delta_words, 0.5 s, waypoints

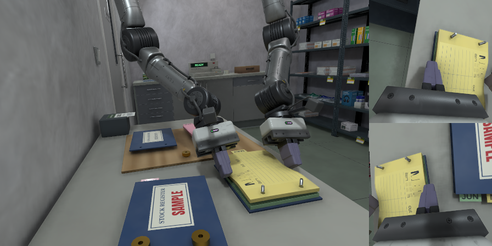R 73 231 456, 20 76 -62, -98 12 -18, 0. L 233 235 485, 2 76 -65, -98 -12 -18, 0. Base. Camera 1119, -2 25 97, 100 7 0

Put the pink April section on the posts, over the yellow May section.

R left 14 up 24 away 8 tipaway 0 L right 7 up 26 away 12 tipaway 0 open 1 B500500500
